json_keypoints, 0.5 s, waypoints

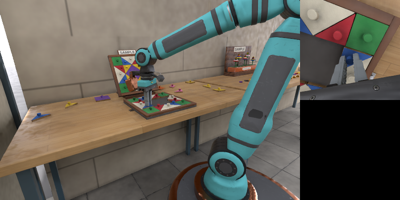R 413 139 38, 0 0 -100, -37 93 0, 15. Camera -183 603 286, 75 -60 -29, -63 -77 -4
{"arm": {"points": [412.3, 139.0, 158.5, 419.1, 123.1, 38.4, 406.0, 155.4, 38.5]}}

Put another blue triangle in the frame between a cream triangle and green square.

{"arm": {"points": [411.6, 141.1, 152.7, 417.9, 126.6, 32.7, 406.0, 156.3, 32.8]}}
